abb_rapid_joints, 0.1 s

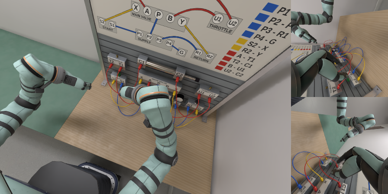R joints 78 40 -1 107 130 -138 11, 519 -154 347, 57 -2 -82, -4 100 -5, 13, tips 13 21 105, 13 58 106, 5 37 62. L joints 72 28 -10 114 110 -133 13, 517 71 277, 55 5 -83, -1 100 5, 13, tips 13 -21 105, 13 -58 105, 5 -36 62. Torso joints 182. Base. Camera 258 -247 809, 50 8 -86, 33 -94 11
T_ROB_R: MoveAbsJ [77.5,40.4,-1.4,107.4,130.0,-138.4,10.6], vmax, fine, tool0;
T_ROB_R: g_MoveTo 13.3;
T_ROB_R: Set_thumb [12.9,21.4,104.8];
T_ROB_R: Set_index [13.2,57.9,105.9];
T_ROB_R: Set_middle [5.2,36.5,62.3];
T_ROB_L: MoveAbsJ [72.2,27.7,-10.2,113.6,110.2,-133.1,12.9], vmax, fine, tool0;
T_ROB_L: g_MoveTo 13.4;
T_ROB_L: Set_thumb [12.7,-20.9,104.8];
T_ROB_L: Set_index [12.7,-57.6,105.1];
T_ROB_L: Set_middle [5.4,-36.3,62.2];
Set_torso [182.4];
Set_base [0.0,0.0,0.0];

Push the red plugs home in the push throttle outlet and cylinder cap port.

T_ROB_R: MoveAbsJ [77.5,41.0,-1.5,107.2,130.9,-138.3,10.7], vmax, fine, tool0;
T_ROB_R: g_MoveTo 13.4;
T_ROB_R: Set_thumb [12.5,21.1,104.4];
T_ROB_R: Set_index [12.7,57.9,105.7];
T_ROB_R: Set_middle [5.2,36.7,62.2];
T_ROB_L: MoveAbsJ [72.3,28.1,-10.3,113.4,111.0,-133.0,13.2], vmax, fine, tool0;
T_ROB_L: g_MoveTo 13.3;
T_ROB_L: Set_thumb [12.6,-20.5,104.3];
T_ROB_L: Set_index [12.5,-57.3,104.9];
T_ROB_L: Set_middle [5.4,-36.4,62.3];
Set_base [0.1,0.0,0.0];
